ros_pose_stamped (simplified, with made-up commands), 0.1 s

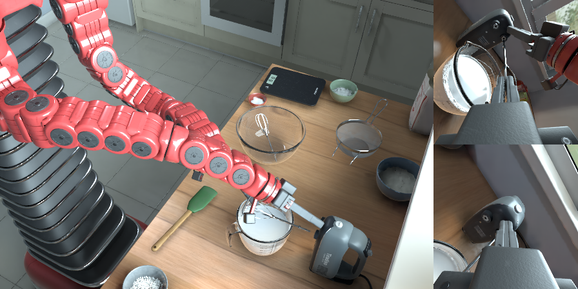R 912 -1 185, 83 17 -53, 51 -62 60, 0. L 744 2 159, 88 -43 -21, 1 -42 91, 3. Camera 993 -648 1093, -33 61 -72, 88 48 0
right_pose: {position: {x: 0.9119, y: -0.0006, z: 0.1855}, orientation: {x: 0.770, y: 0.414, z: 0.463, w: 0.141}}
right_gripper: {position: 0.0000}
left_pose: {position: {x: 0.7436, y: 0.0016, z: 0.1592}, orientation: {x: 0.728, y: 0.277, z: 0.426, w: 0.460}}
left_gripper: {position: 0.0029}

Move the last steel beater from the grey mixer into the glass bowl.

right_pose: {position: {x: 0.9094, y: -0.0019, z: 0.1899}, orientation: {x: 0.770, y: 0.414, z: 0.463, w: 0.142}}
left_pose: {position: {x: 0.7385, y: 0.0029, z: 0.1619}, orientation: {x: 0.730, y: 0.277, z: 0.426, w: 0.457}}
left_gripper: {position: 0.0000}
